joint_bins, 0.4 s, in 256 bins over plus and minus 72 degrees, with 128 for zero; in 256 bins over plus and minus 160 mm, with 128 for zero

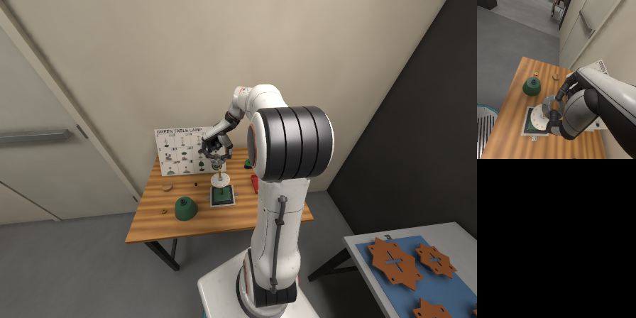R joints 23 8 102 10 86 -104, 529 -64 295, -20 4 -98, 65 75 -10, 15, tips 24 39 156, 26 88 157, 9 64 89, -15 61 79, -31 60 72. Torso joints 485. Camera 14 116 797, 64 -36 -68, -49 -87 0

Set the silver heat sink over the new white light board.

128 133 136 136 115 125 1 128 128 128 128 128 128 128 128 128 128 128 128 128 128 128 128
